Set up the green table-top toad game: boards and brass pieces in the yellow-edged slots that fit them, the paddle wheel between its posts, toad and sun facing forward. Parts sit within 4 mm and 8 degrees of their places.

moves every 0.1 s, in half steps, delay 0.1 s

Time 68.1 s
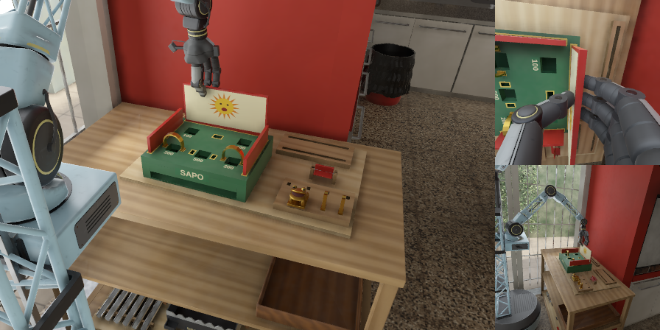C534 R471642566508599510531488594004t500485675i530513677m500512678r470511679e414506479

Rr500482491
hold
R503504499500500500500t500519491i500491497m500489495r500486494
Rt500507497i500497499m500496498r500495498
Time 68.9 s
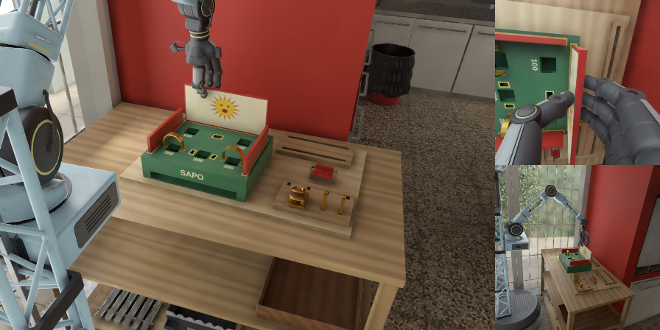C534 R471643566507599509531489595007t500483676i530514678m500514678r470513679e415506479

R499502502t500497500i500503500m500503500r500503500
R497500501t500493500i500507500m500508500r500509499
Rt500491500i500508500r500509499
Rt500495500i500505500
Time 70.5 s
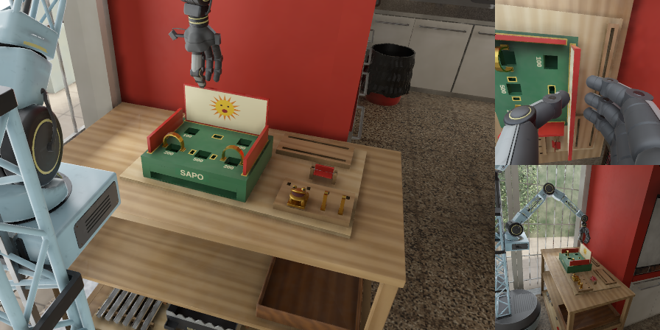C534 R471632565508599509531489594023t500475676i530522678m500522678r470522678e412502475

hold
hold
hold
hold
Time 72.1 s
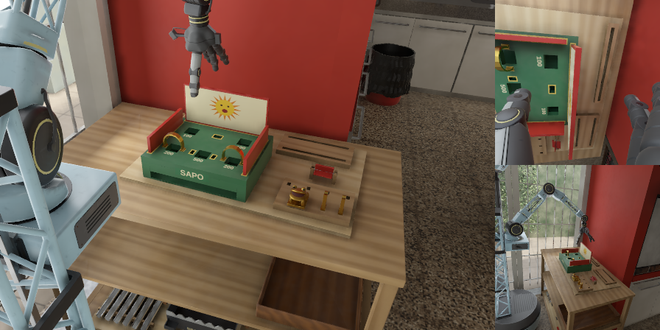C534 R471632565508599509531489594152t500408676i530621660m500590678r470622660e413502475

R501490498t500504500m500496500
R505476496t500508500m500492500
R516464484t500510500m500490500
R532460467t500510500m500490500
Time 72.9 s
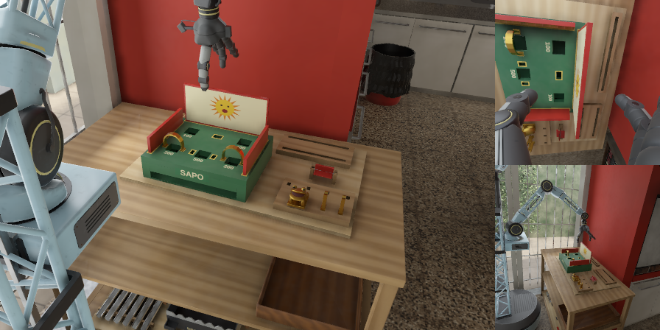C534 R483623553507599509531489595123t500424676i530625657m500571678r470623659e419495466

R577512421t500507500m500489501
R579516422496500503500t500507500m500488500
R580520421t500508500m500488500e540500490
R580526421t500509500m500489500
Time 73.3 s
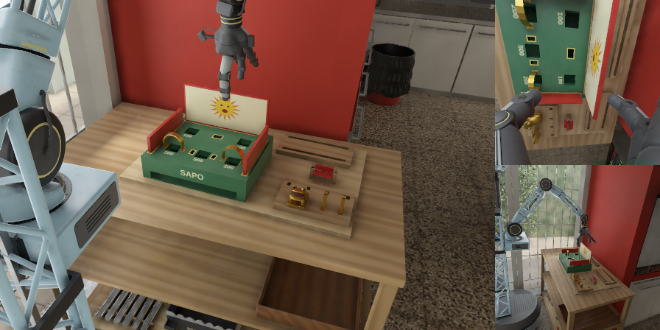C534 R500626537505600508531491595103t500431676i530625657m500557678r470623659e428493462

R577526421497502501500t500509500m500489500
R576528423t500509500m500489500
R578528424499502502500t500509500m500488500
R576530423499500502500t500510500m500488500
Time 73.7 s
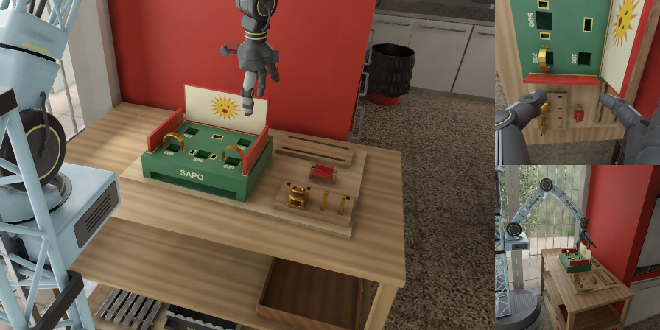C534 R516632521505600507532492594081t500440676i530625657m500544678r470623659e439494460

R577532421t500510500m500488500
R576534423497500501500t500510500m500489500
R575536425t500510500m500495500
R574536427499502502500t500511500m500496500
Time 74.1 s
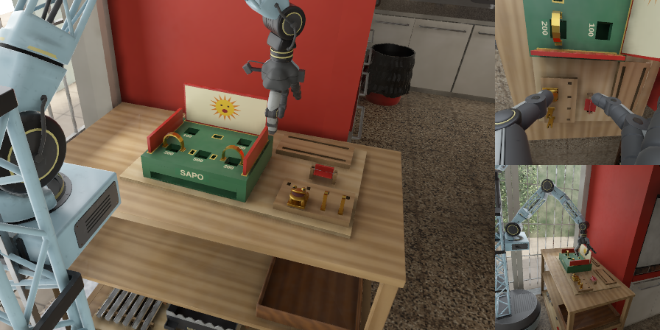C534 R532638505503600506532494595057t500451676i530625657m500531678r470623659e451498457

R575540425t500512500e558528493
R574542427t500512500e560530494
R572546427497500501500t500504500m500498500e564534492
R571550429t500507498i500497503m500487496r500499500
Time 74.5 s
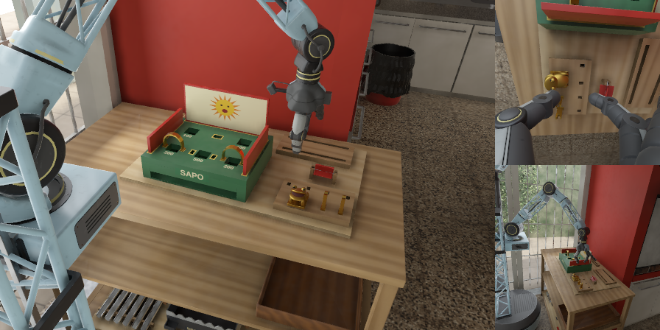C534 R546646492502600505533494594044t500461676i530625657m500529678r470623659e460502456

R565558435t500502500i500500499m500500499r500502498
R556562444t500505500m500502500r500502498
R544558458500500500500t500500501i500501499m500504501
R530554471t500507498i500500499m500490497r500501499
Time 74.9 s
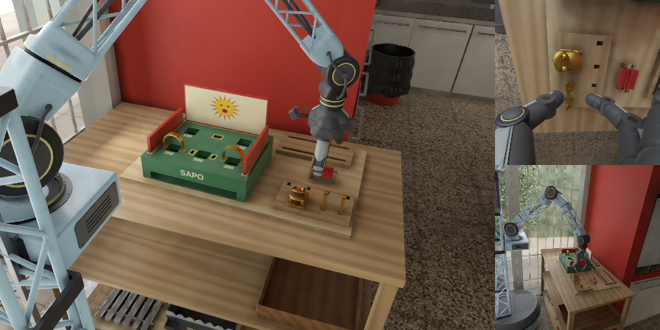C534 R559658479501600504533496594036t500466676i530622660m500525677r470621660e474510454

R515542485t500501500i500504496m500502501r500503497
R506528494t500502500i500505496r500505496
R501514498i500505496r500505496
Ri500505496
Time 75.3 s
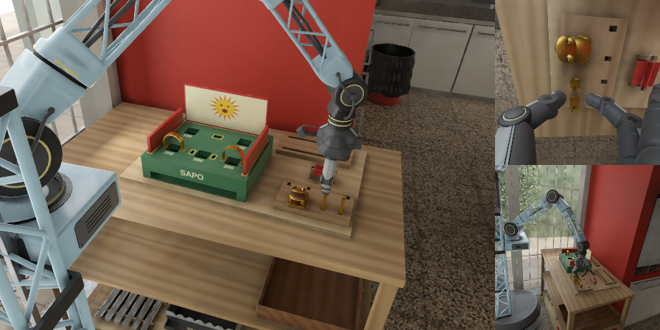C534 R564667474501600504533496594033t500469675i530620661m500525677r470621660e481516453

hold
hold
hold
R500514500
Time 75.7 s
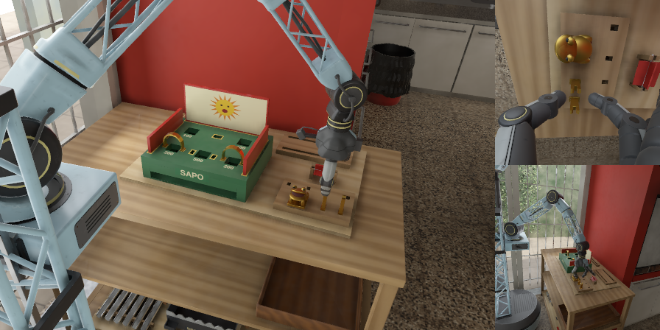C534 R564667474501600504533496594036t500469676i530625657m500528678r470623658e482516453

R501528498
R501540498
R501540498498502499500
R498532499
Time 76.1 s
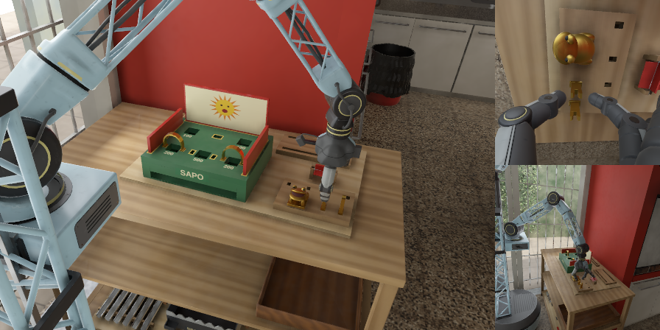C534 R564674474501600504533496594036t500469676i530625657m500528678r470623658e485520455

R498524499500500500500
hold
R501504498
hold
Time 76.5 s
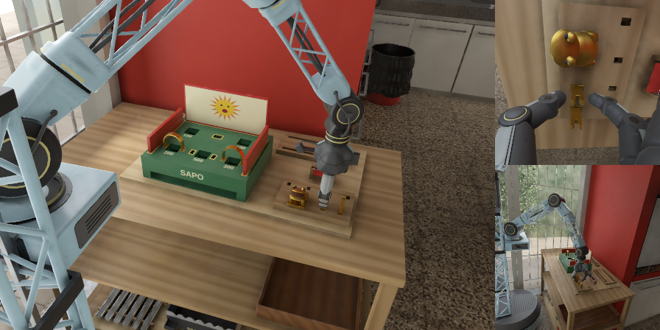C534 R564678474501600504533496594036t500469676i530625657m500528678r470623658e486522455

hold
Rt500501500m500498500
Rt500505500m500495500
Rt500508500m500491500
Rt500511500m500489500
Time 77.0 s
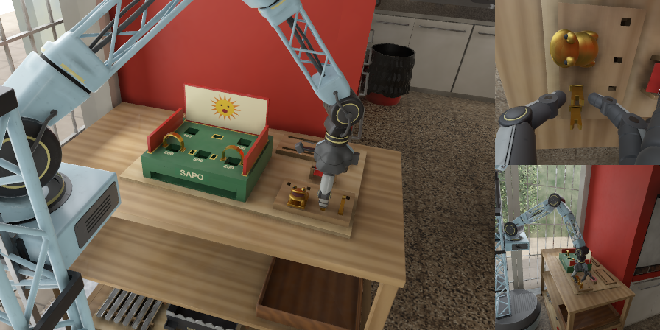C534 R564678474501600504533496594031t500471676i530625657m500526678r470623658e486522455

Rt500501500i500499500m500497499r500501499
Rt500506498i500496503m500490496r500499501
Rt500502500i500500499m500496499r500501499
Rt500508498i500497503m500488497r500499500
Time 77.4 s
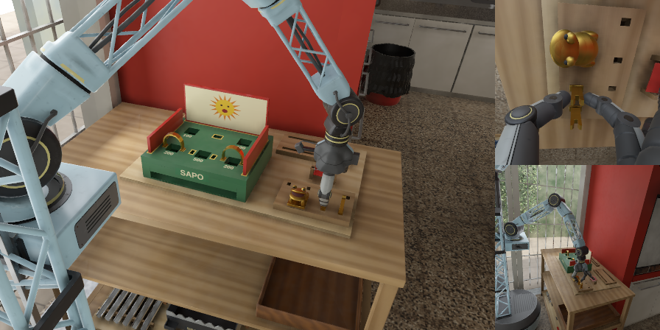C534 R564678474501600504533496594017t500477675i530622658m500518677r470622659e486522455

Rt500512496i500495504m500482494r500496504
Rt500514494i500493506m500479491r500492506
R500498500i500492506r500492506
R500488500t500514495i500492506r500492506
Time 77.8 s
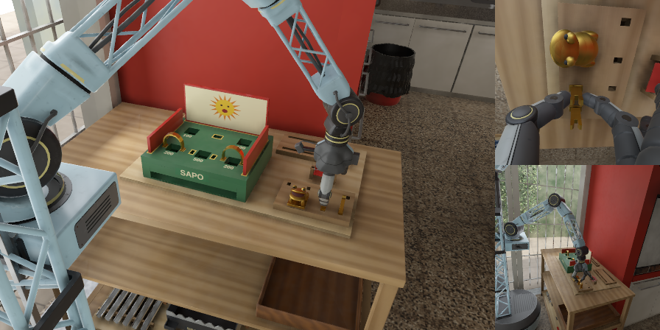C534 R564678474501600504533496594014t500479675i530618662m500516677r470616665e486522455

R500474500i500492505r500492505e486488504
R500458500i500492505r500493505
R497446501i500492505
R495428502i500492505r500495503
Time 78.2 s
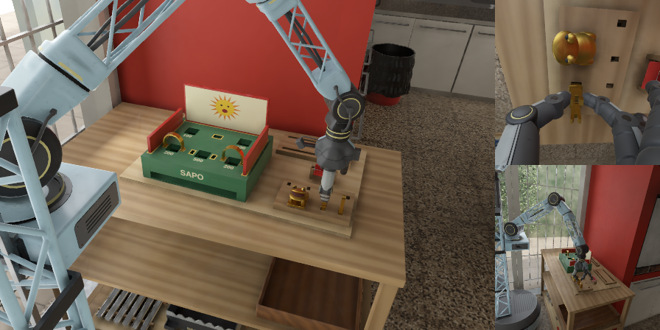C534 R564672474502600504533496594014t500479675i530608669m500516677r470607671e482518454

R488412505i500492505r500499500
R469404515i500491504r500501499
R452406521i500492504r500499500
R433420531r500496502
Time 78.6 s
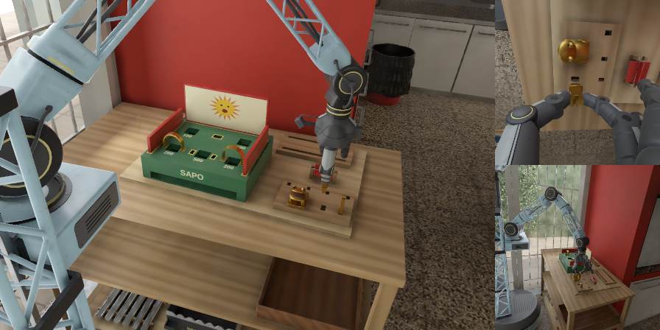C534 R559654476502600504533496594014t500479675i530598674m500516677r470605672e471506451

R418434537
R406452542r500495502e422454505
R404462543e424460506
R400474545r500496502
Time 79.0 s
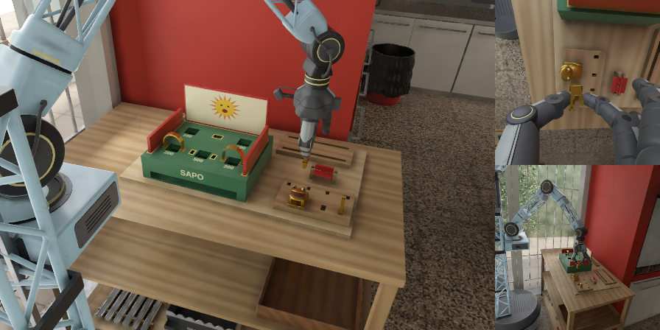C534 R542641483502600504533496594014t500479675i530595676m500516677r470600674e455496451

R399482547r500496502
R399488547
R399492547
R397496546
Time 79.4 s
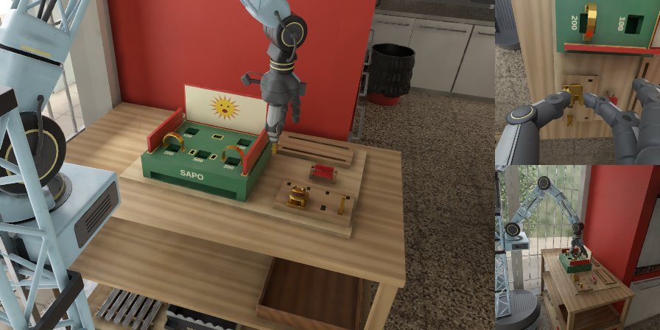C534 R521638493502600504533496594014t500479675i530595676m500516677r470596676e442490451

R397500546
R397500546
R397500546e444490506
R399502547501500503500e445494509
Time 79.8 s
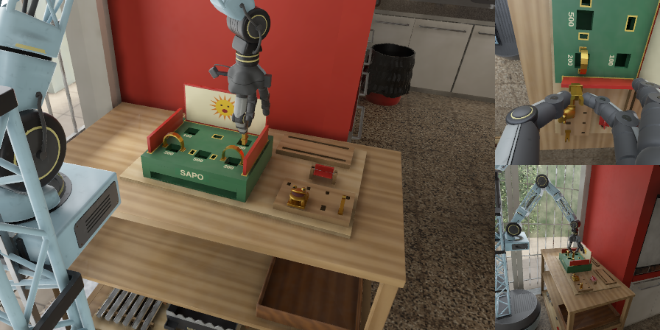C534 R500638502502600504533496594014t500479675i530595676m500516677r470595676e430487451

R398506549e451496510
R399516547
R403524545
R413540539
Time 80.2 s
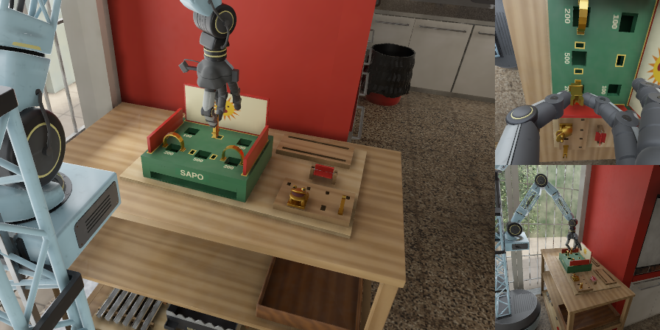C534 R479640512501600504533496594014t500479675i530595676m500516677r470595676e420486454

R427552533
R451556523
R473552512
R488538505
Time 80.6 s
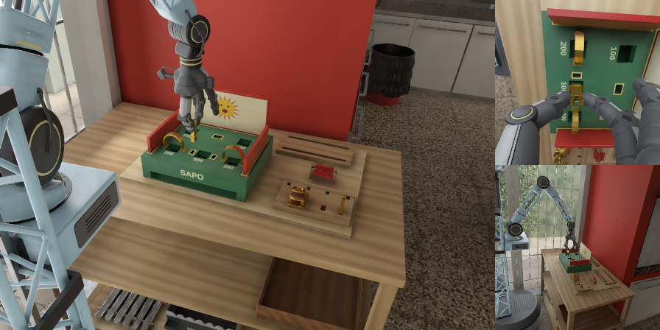C534 R466649518501600504533496594014t500479675i530595676m500516677r470595676e417490460

R497524501
R500510500
hold
hold
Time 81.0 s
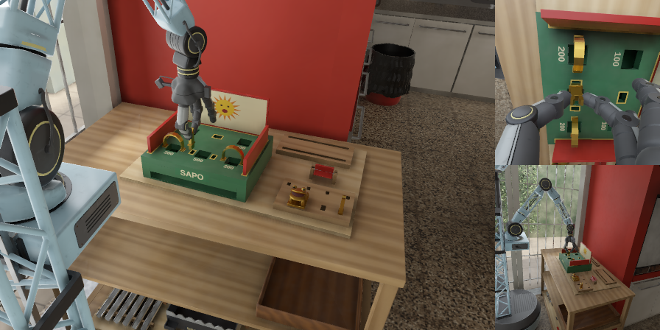C534 R464655519501600504533496594014t500479675i530595676m500516677r470595676e419492463

hold
R502506501
R502512501503500499500
R503514499
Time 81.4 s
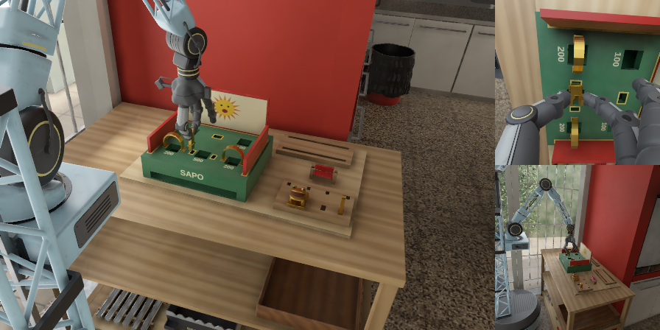C534 R465656519501600504533496594014t500479675i530595676m500516677r470595676e419493464

R501510498
R500510500
R501510503
R502512501
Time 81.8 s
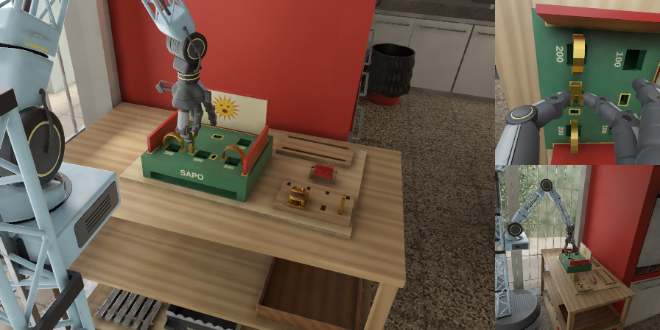C534 R465659519501600505533495594014t500479675i530595676m500516677r470595676e421494465

R500512500
R498516499
R500516500
R501512498
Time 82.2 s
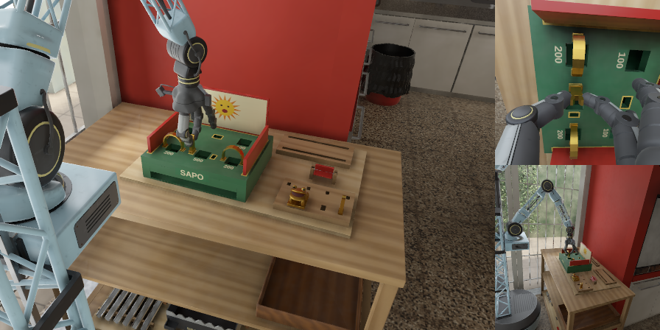C534 R465662519501600505533495594014t500479675i530595676m500516677r470595676e422496467

hold
hold
hold
Rt500510497m500484494
R500498500t500503499m500494498
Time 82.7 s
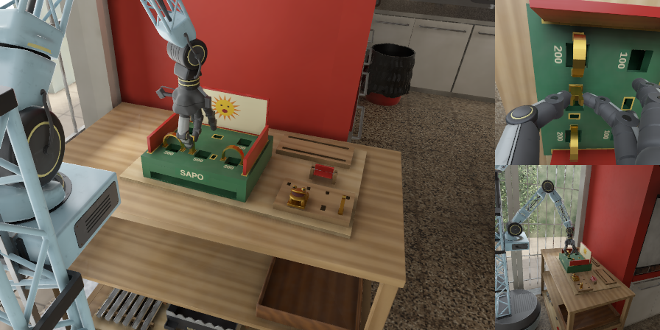C534 R465663519501600505533495594014t500479675i530595676m500516677r470595676e422496467

R500494500t500499500m500501500
R500490500
R500480500t500499500
R503468499m500500499
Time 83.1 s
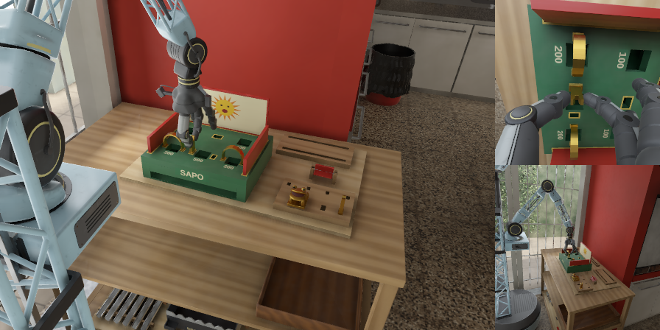C534 R465661519501600505533495594018t500477676i530595676m500518678r470595676e422495466

R509456496t500497500m500502500
R519450490t500493500i500510495m500509500r500510495
R544454478t500493500i500517491m500510501r500517491
R569464469i500520488r500517490e522488473
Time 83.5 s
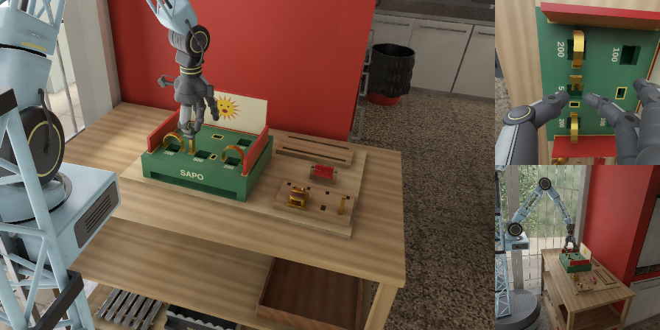C534 R469651517501600506533494594029t500472676i530602673m500525678r470603673e421490460

R590478460i500516489r500515490e537496482
R599490456i500514489r500512491e548502487
R604498452i500510492r500511491e557506492
R606504453r500508493
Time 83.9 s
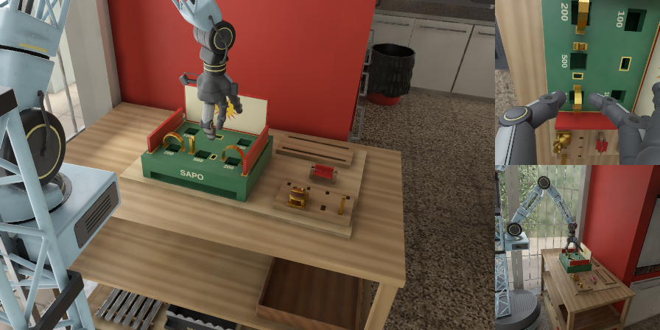C534 R489648508501600505533495594035t500470676i530621660m500528678r470620661e431490456

R603508454i500504497
R603510454
R604510452498500499500
R603512454
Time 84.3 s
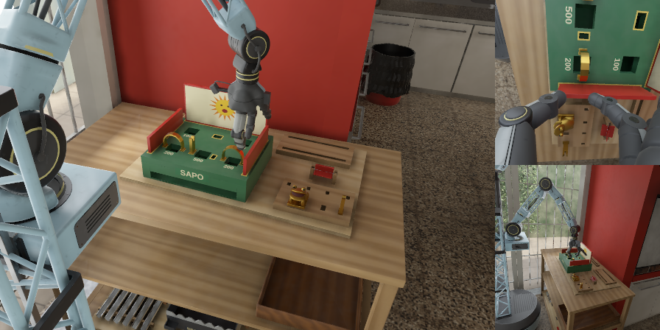C534 R508650500501600505533495594035t500470676i530625657m500528678r470624657e441492456

R602514455
R603514454
R604512452e562530495
R603514454
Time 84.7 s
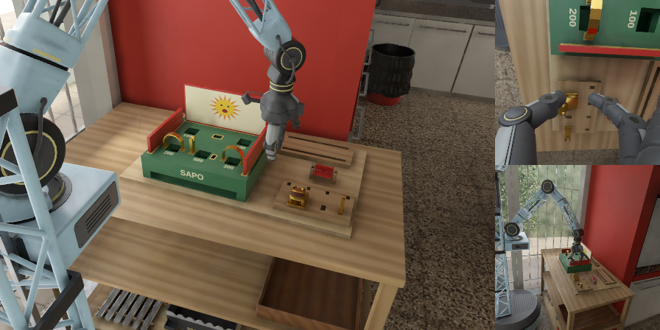C534 R532653489501600504533496594035t500470676i530625657m500528678r470624657e458499455

R602514455
R605514455
R604516452
R600520455499500497500
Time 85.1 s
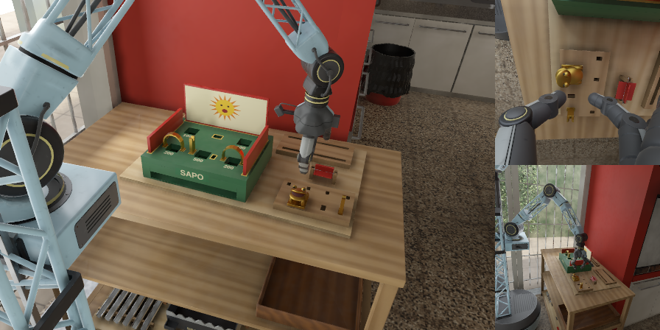C534 R551656481501600504533496594035t500470676i530625657m500528678r470624657e468505453

R594526458
R586532463e558550493
R569536469e550546496
R548536479e540538497
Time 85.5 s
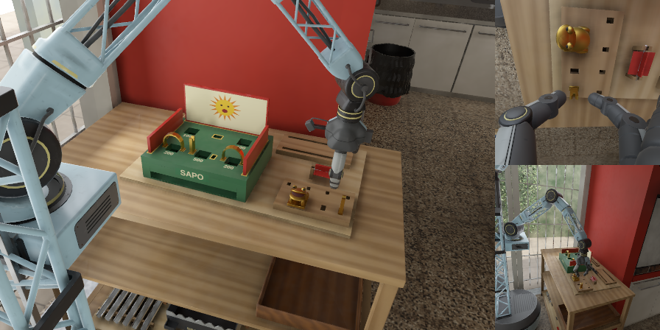C534 R572663472501600504533496594035t500470676i530625657m500528678r470624657e484517451

R527528488e526524498
R510522494
R501512498
hold
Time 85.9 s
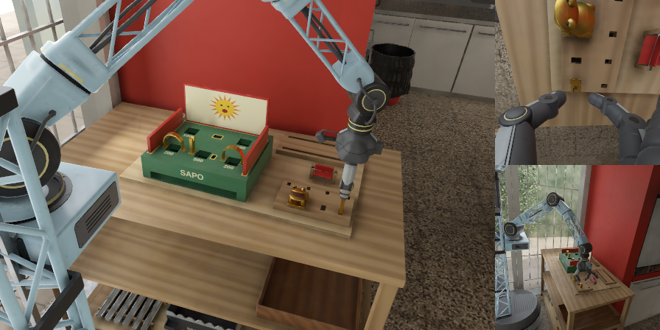C534 R575667470501600504533496594035t500470676i530625657m500528678r470624657e488521451

hold
hold
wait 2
R500514500
R500528500
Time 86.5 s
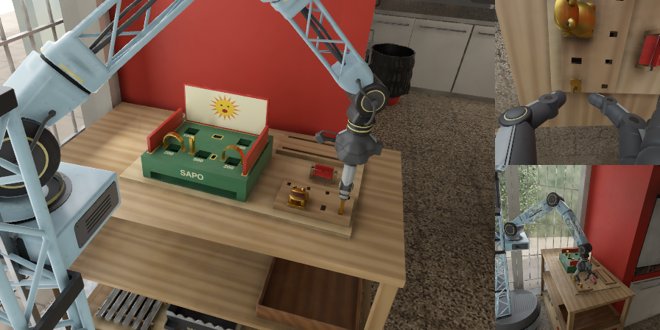C534 R575667470502600504533496594035t500470676i530625657m500528678r470624657e488521451

R500538500
R501538498
R499534497
R500526500
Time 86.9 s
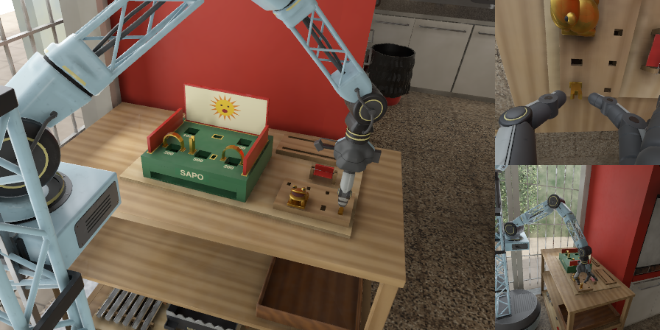C534 R575675470501600504533496594035t500470676i530625657m500528678r470624657e492526451

R502512501500500500500
hold
hold
hold
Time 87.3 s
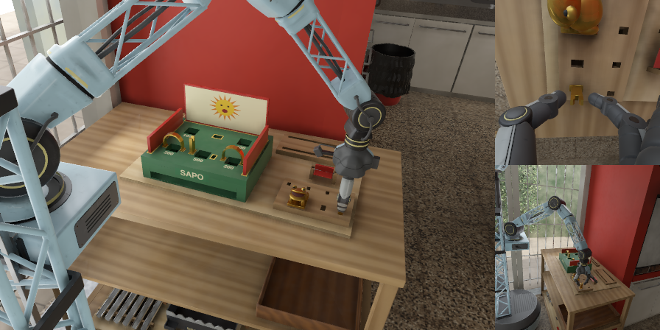C534 R576678470501600504533496594035t500470676i530625657m500528678r470624657e493527452

Rt500503500m500496500
Rt500507500m500493500
Rt500510500m500490500
Rt500505500m500499500
Rt500504499i500498502m500493498r500498502
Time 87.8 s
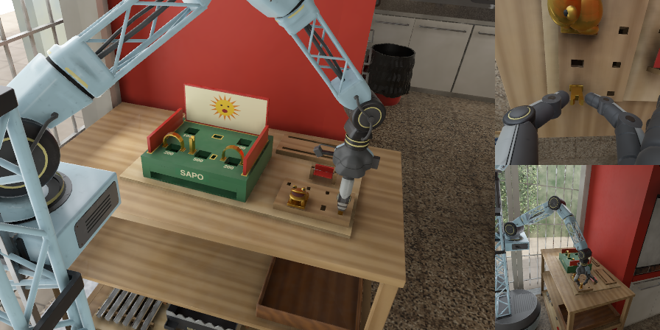C534 R576678470501600504533496594021t500476676i530625657m500521678r470624657e493527452

Rt500509497i500494505m500485495r500493506
Rt500514495i500493506m500477491r500493506
Ri500492506r500492506
R498492499t500514495i500492506r500492506
